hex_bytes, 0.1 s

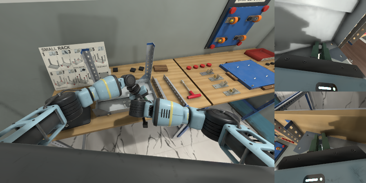R 69 552 346, 33 79 51, -86 48 -18, 13. L 63 553 377, 56 80 -21, 82 -54 17, 12. Base. Head 5 49. Camera 576, 0 75 66, 100 0 0

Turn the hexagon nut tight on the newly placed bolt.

8077F78075F37FB8F6FFC800800800800800800FA5800800800800800
